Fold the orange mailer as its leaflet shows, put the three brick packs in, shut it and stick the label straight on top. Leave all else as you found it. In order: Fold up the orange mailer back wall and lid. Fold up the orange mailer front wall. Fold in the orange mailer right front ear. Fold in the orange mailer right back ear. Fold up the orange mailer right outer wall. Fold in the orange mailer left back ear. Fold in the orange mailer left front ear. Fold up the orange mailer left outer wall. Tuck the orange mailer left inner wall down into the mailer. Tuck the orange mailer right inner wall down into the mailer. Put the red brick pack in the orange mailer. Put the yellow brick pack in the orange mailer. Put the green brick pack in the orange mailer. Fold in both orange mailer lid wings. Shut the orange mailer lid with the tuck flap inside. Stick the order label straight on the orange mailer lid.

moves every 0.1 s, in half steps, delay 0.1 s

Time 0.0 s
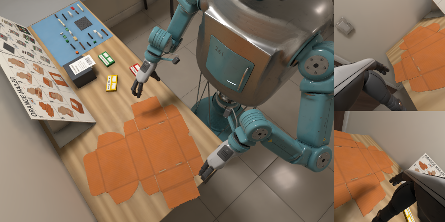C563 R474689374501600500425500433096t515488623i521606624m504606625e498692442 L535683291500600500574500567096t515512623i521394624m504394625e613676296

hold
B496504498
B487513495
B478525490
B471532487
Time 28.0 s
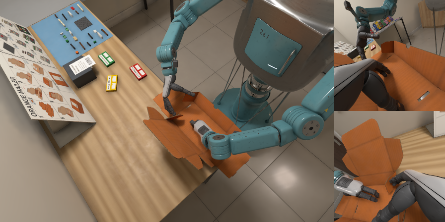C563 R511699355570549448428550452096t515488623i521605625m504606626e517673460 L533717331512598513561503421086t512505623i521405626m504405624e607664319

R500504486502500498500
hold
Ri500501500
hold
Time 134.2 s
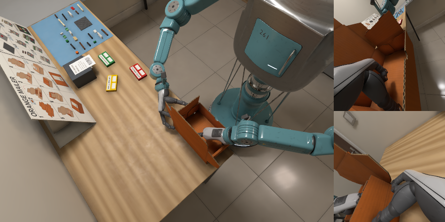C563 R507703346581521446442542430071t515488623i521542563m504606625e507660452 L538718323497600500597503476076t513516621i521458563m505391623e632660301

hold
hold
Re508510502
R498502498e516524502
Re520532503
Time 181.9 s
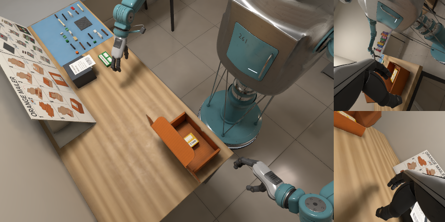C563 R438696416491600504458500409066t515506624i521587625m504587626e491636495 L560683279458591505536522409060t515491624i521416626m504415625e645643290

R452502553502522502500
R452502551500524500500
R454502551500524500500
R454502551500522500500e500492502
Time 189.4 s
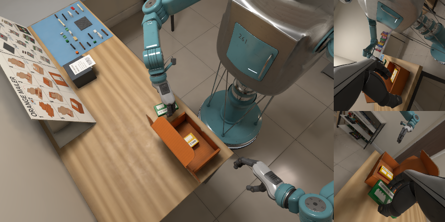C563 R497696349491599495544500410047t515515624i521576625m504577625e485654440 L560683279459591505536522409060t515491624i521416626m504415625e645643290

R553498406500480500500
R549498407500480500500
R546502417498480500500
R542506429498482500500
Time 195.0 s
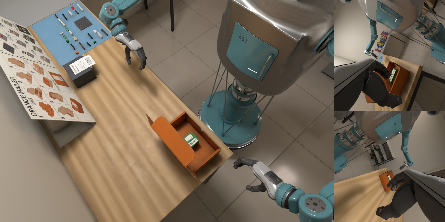C563 R460681400497590457582478447061t515509624i521584625m504584625e486644482 L560683279459591505536522409060t515491624i521416626m504415625e645643290

B500501500
B498510500
B495525499
B493538499
B493543499
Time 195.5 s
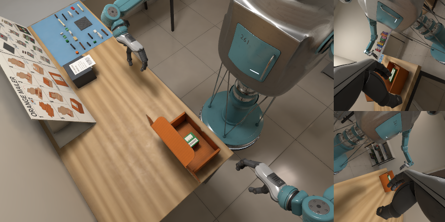C563 R463682398497590457582478447061t515509624i521584625m504584625e490644479 L563683277459591505536521409060t515491624i521416626m504415625e648643286

B494539499
B496526500
hold
hold
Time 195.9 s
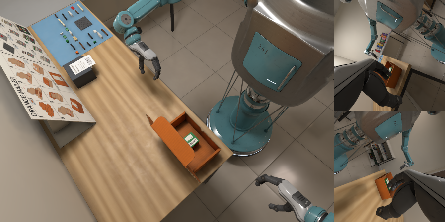C563 R476681386496591458582479447061t515509624i521584625m504584625e503644468 L576683265458591505536522409060t515491624i521416626m504415625e661643275

hold
hold
hold
hold
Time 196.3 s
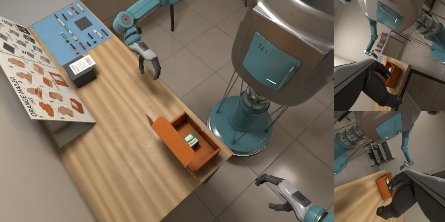C563 R476681387496591458582478447061t515509624i521584625m504584625e502644469 L575683266459591505536522409060t515491624i521416626m504415625e660643276

hold
R500502500e502512496 L500502500e498512502
R500512498e506550486 L500514500e490552510
R500526498e511584476 L498526500e481588517
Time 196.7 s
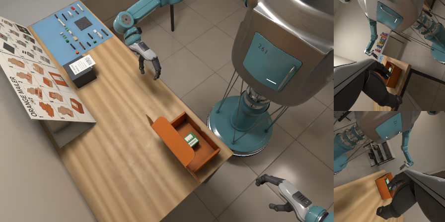C563 R476681386496591458582478447061t515509624i521584625m504584625e503648467 L575684266458591505536522409060t515491624i521416626m504415625e660647277

R498530500e513592472 L498530500e477594519
R498518502e513574472 L500518498e477576519
R502504502e509542480 L502504500e482544515
Re504514490 Le490516508
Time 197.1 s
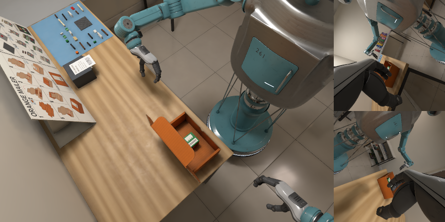C563 R476686386497591458582478447061t515509624i521584625m504584625e505662463 L575689266459591505536522409060t515491624i521416626m504415625e656662280

R500500500
hold
hold
R501492464492492506500t500497500i500504500m500503500 L464490509498508510500t500503500i500496500m500497500
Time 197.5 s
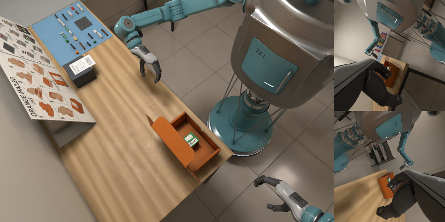C563 R476686386497591458582478447061t515509624i521584625m504584625e506664462 L575688266459591505536522409060t515491624i521416626m504415625e655664281

R502484430482484509500 L427480520493516520500
R501480414478480511500t500498500 L411476523493520524500
R503480414478480511500 L413476521493520524500
R504480416478480511500 L415476521493520524500
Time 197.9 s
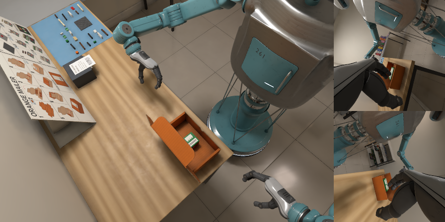C563 R476683374496585448588478457066t515506624i521588625m504587625e504665452 L563685269449586507524522406066t515493624i521412626m504413625e645665281

R502482416480480511500 L413478523493520524500
R500482416480482513500 L411478521493520526500
R503480414478482513500 L413476521493520526500
R502480416478482511500 L413476521493518524500
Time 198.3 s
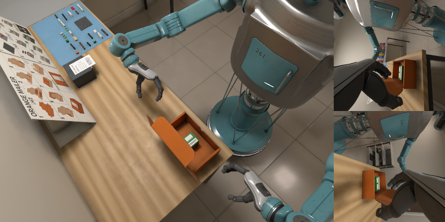C563 R477679355498576435595480474066t515506624i521588625m504587625e502664436 L543680274436576512506520402066t515493624i521412626m504413625e628664282

R502482422480482509500 L419478522493518522500
R501490450488488508500 L450486515496512514500
R501496482
L500500500
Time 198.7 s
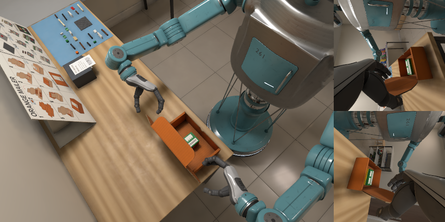C563 R477675340502566425598485489066t515506624i521588625m504587625e501659422 L527675278427566518490516402066t515493624i521412626m504413625e613659284

hold
hold
hold
R500516484498500500500t500498500i500502500m500503500 L486516504500498502500t500503500i500498500m500498500
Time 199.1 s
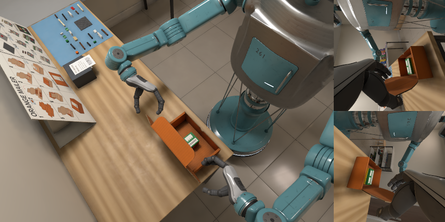C563 R477675339502566425598485489066t515506624i521588625m504587625e501659422 L527675278427566518490516402066t515493624i521412626m504413625e613659284

R499530466 L468530507498498502500
R497536458 L460538507
R497536458500500502500 L460536507
R499536458 L462534507
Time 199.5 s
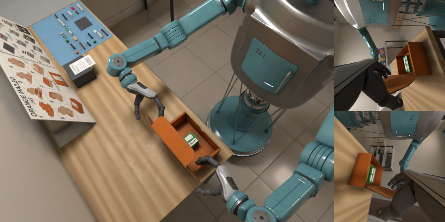C563 R477681333502566425598485489070t515505624i521589625m504590625e503657414 L521681279426566517491515402070t515496624i521411626m504411625e606657288

R499532462500500502500 L464532507498498502500
R499520476 L478522503
hold
L500498500500500500500
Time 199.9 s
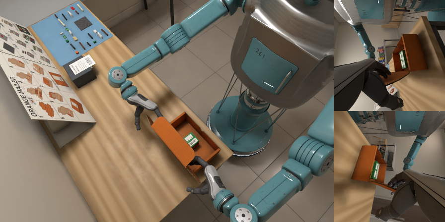C563 R477686326501566424598486489070t515504624i521590625m504590625e504654408 L515687280426565516492514401070t515496624i521411626m504411625e601656290

hold
hold
R502502500t500503500i500498500m500497500 L500500502t500497500i500502500m500503500
R504500500t500505500i500495500m500495500 L500500504t500495500i500504500m500505500
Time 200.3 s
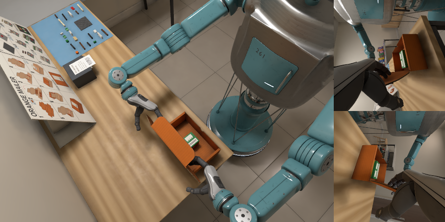C563 R477686326501566425598486489070t515505624i521590625m504590625e504655408 L515686280426565516491514401070t515496624i521411626m504411625e601655290

R506500498t500505500m500495500 L500500506t500495500i500504500m500505500
R506500498500502500500t500505500i500495500m501500500 L500498506500498500500t500495500i500504500m500505500
R508500502502514502500t500505500i500495500m500501500 L504498506498486498500t500496500i500504500m500505500
R512498504504528504500t500504500i500495500m500502500 L508498510496474496500t500496500i500504500m500505500
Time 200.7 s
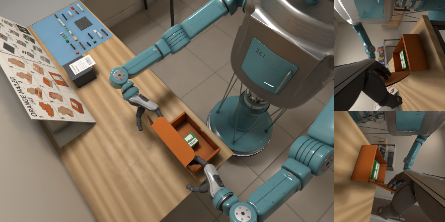C563 R478686326500566425598486487060t515510624i521583625m504586625e505659411 L515686282426565514493514401059t515490624i521416626m504417625e604659290

R516496506504534504500t500504500i500495500 L510498514494468496500t500496500i500504500m500499500
R516494506504534504500t500504500i500495500e508544560 L508498514494466496500t500496500i500505500m500498500e560542494
R516496504504534504500t500504500i500495500 L508498514494466496500t500501500i500505500
R516496504504534504500t500504500i500495500 L508496514496466496500i500505500
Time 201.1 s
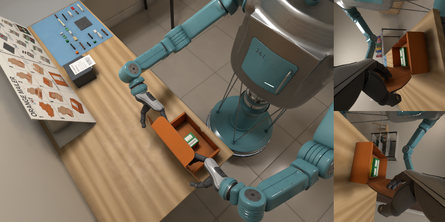C563 R480686327479568430593491463052t515515624i521577625m504588625e507669424 L517686283427568493518509402052t515486624i521421626m504417625e617669289

R518496503504534504500t500499500i500495500 L506496516496466496500i500505500
R518496503504534504500i500495500 L506496516494466496500i500506500
R518498503506532504500i500495500 L506496516494466498500i500506500
R518498501506534504500i500495500 L506496516496466498500i500506500
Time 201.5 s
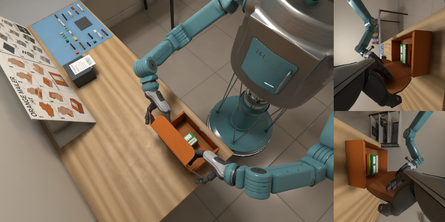C563 R483685329460570440580496441050t515515624i521571625m504588625e509674431 L518685286434570473542504409053t515490624i521428626m504417625e624673289

R518496499504534504500i500495500 L504498516496464496500t500499500i500506500
R518496499504534504500i500494500 L501498518494464496500i500506500
R516496498506534504500i500494500 L499498518494466496500i500506500
R516498496506534504500i500494500 L499498518496466494500i500506500
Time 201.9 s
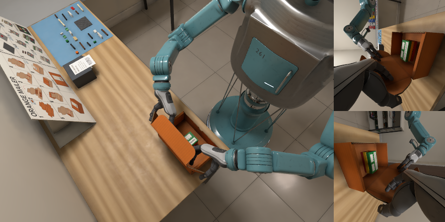C563 R486685329444570455563501423047t515514624i521564626m504587625e511677431 L519685288445570454564500423049t514491624i521436626m504417625e625676292

R516500496506536504500i500494500 L500498516496464494500i500506500
R514498496506536504500i500494500 L500498516494464496500i500506500
R512498496506536504500t500501500i500494500 L500498514494466496500i500506500
R512500494506536504500i500494500 L498500512494466494500i500507500
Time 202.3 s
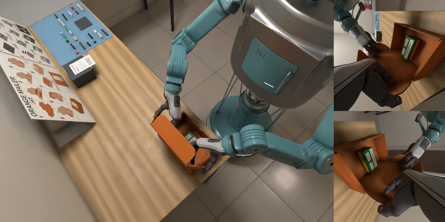C563 R488684329434569471544505411044t515513624i521557626m504588625e514679427 L520684291458570441579496439046t514491624i521442626m504418625e621679296

R512500494506534504500t500504500i500497499m500499500 L496500512494464494500t501495500i500503499m500501500
R508500494506532504500t501512499i500494497m500496500 L496500512494466494500t501487499i500506496m500504499
R506500496504522502500t502519497i499491495m500494499 L498500506496478496500t502480498i500509495m500506499
Rt502519497i499492496m500494500 L500502504t502480497i499508496m500506499
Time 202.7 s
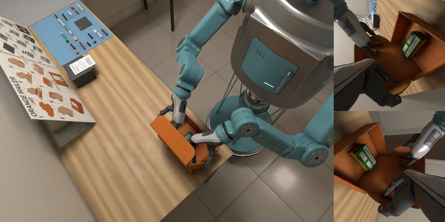C563 R490684329427568493519509402033t515519624i521549624m504585625e520681417 L520684293478568430592491462034t515484624i521451623m504420625e612680302

R506502494t502517496i499492497m500493499 L496502506t502482497i499508498m500507500
R506502492i500494499m500494500 L494502508t501487497i499508498m500507499
R504502494t501509498i500493499m500495500 L496504504i499509497m500507499
Rt501506499i500494498m500498500 L498504500t501489497i499511495m500506499
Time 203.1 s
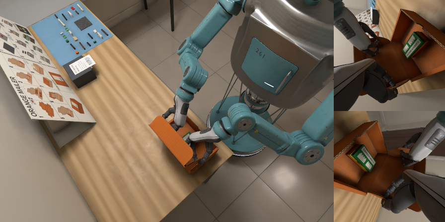C563 R492684328427568494517510402015t515530622i520544622m504577624e520681416 L519684294480568429593490464014t515471623i520456623m504429624e611680303

Rt501509498i499494497 Lt502488497i499510496
R500500500t502512497i499494497m500499500 L500500500500500500500t502486497i497508496m500503500
R500500500t502513496 Lt502485496m500503500
Rt502517495i499492496m500494499 L500500498t503484496m500503500
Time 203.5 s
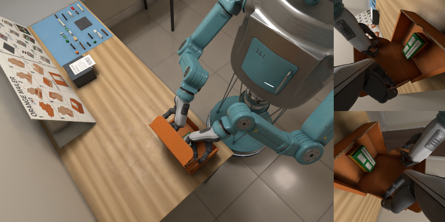C563 R492684328427568494517510402015t515529623i520542623m504575624e520681416 L519684295479568429593490464011t515472623i520458622m504434623e611680303

Lt503483496i499508496m500503500
Ri498491495
Rt502515496i497492496m500498500 Lt502485496i498511494m500503500
Rt502516495i497491495
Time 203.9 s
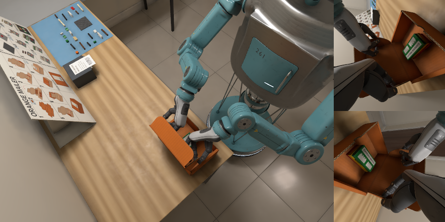C563 R492684328427568494517510402011t516530623i522543623m504569623e520681416 L519683294479568429593491464007t515469623i521456623m504438623e612680303

R500502498t502514496i497492496 L498504498
R500504496 L496506498500498498500
R502504494t502510498i499494497m500502501 L494506502
R506504490t502512497i499492496m500501500 L492506508
R506504490t503514496i498491496 L492506508
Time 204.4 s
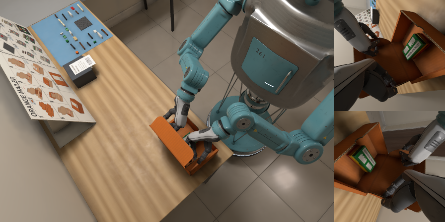C563 R492684327427568494517510402011t515530624i521543623m504570624e521681415 L519684295480568429593490464006t515469623i521457623m505439623e610680304

Rt503517495i499490495m500498500
hold
R500502498t503517495m500498500
L500504500
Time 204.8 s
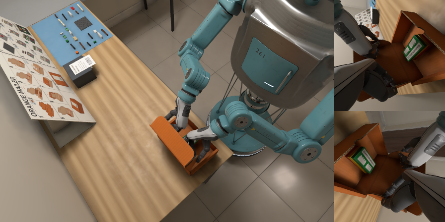C563 R493684326427568494517510402010t515531624i520543623m504568624e521681415 L518684296480568429593490465006t515469623i521457623m505439623e610680304

R508508504496500508500 L508510506494500506500
R518514513487500518500 L518516515488500516500t503485496i497512494
R523518519481500521500 L523520519483500522500
R523520519479500523500 L523522519481500523500
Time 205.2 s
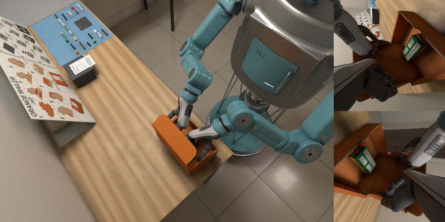C563 R495685328423563492516507402009t515531624i520543623m504568624e522684418 L520685297477563426594494465006t515469623i521457623m505439623e613683305

R522522517481500525500 L520526517479500523500
R520524515481500525500 L520526517479500523500t503483495m500501500
R518524513479500525500 L518526515479500525500
R518526513479500525500 L518528513481500525500
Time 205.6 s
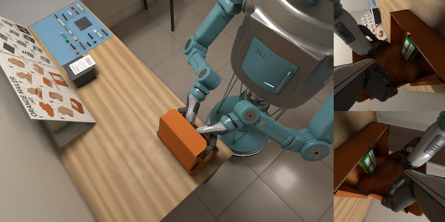C563 R499689331412544483516494401009t515531624i520543623m504568624e530692431 L524689301466545417594507465006t515470624i521458623m505440623e628691310

R516528512481500523500 L516530512481500523500
R516530510481500523500 L514530512479500523500
R512522506487498518500 L510524510486502516500
R506512502i499488494 L504514504494502506500
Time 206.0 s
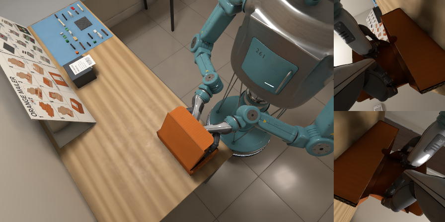C563 R502693334406528479517484403009t515531624i520544623m504568624e537696438 L527692303460528412592517464006t515470624i521458623m505440623e636695315

L500506500
R500504498500500500500
hold
hold
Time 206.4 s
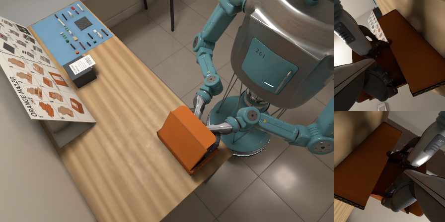C563 R502694334406524477519482403009t516531624i520543623m504568624e538696439 L527693303459524412591519462006t516470624i521457623m505440623e637696316

Lt503485496i498511494
Lt501493499i499505498
Lt500501500i501500500
Lt500501500i500499500m500499500
Lt500501499m500498500
Lt501501500i500498501m500497500
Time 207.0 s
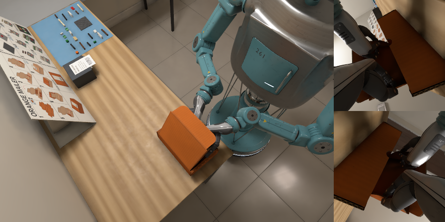C563 R502694334406524477519482403009t516531624i520543623m504568624e538696439 L528694303459524412591518463009t515472624i522456623m505440623e638696316

Lt501503499i500496501m500495500
Lt501508500i501485502m500489501
Lt501515500i501474501m500484502
Lt501519500i500471501m500482502
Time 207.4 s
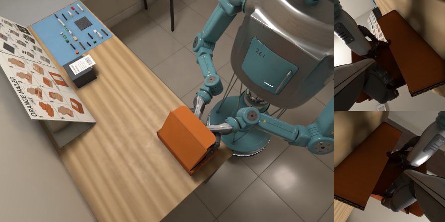C563 R502694334406524477519482403009t516531624i520543623m504568624e538696439 L527694303459524412591518463020t515477624i521451625m504434623e637696316

Lt501517499i499478500m500489501
Lt500507500m500496500
Lt499496500m500501500
Lt499491501m500502500
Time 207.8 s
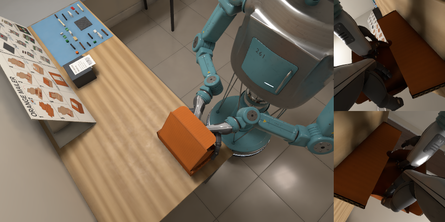C563 R502694334406524477519482403009t515531624i520543623m504568624e538696439 L527694303459524412591518463062t516496624i521421626m504418625e637696316

hold
L510500506t500496500
L524500517
L537502525t500499500
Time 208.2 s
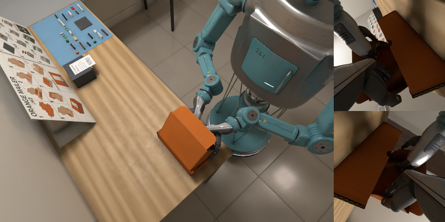C563 R502694334406524477519482403009t515531624i520543623m504568624e538696439 L528694304459524412591518463053t515488624i521420626m504419625e638696316

L545502527
L555502528
L565504526
L558502510506496498500
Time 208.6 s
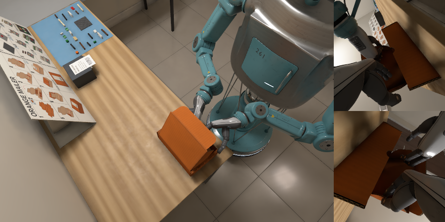C563 R502694334406524477519482403009t515531624i520543623m504568624e538696439 L540694310459525412591518462052t515487624i521420626m504419625e650697319

L541500483514492496500e528492489
L531498463520490495500
L533496453522488493500
L535498451522488493500
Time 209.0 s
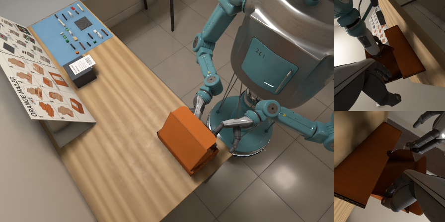C563 R502694334406524477519482403009t515531624i520543623m504568624e538696439 L549694306464535414593519470052t515487624i521420626m504419625e656695316

Rt504516495i498487493 L533498453522488493500
L527496459524488493500
L521496465522488493500
L511492472522488493500
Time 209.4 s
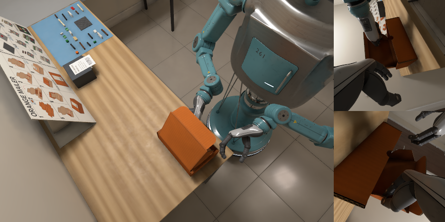C563 R502693334406524477519482403009t516531624i521543623m504568624e538696439 L556694297474552418596518481052t515487624i521420626m504419625e658692311

L503488480522488493500
L496478484522488493500
L495468482522488493500
L493460482522488495500e443492478
